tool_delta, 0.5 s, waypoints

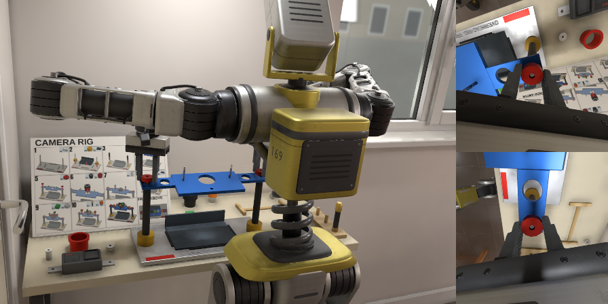R 137 442 1234, 0 100 0, -58 0 81, 32. L -190 443 1112, 1 100 0, -99 1 14, 33. Base. Camera 668, 2 30 95, 100 -8 0

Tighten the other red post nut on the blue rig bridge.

R500500500500500616495 L500500500500500623496 B500500500
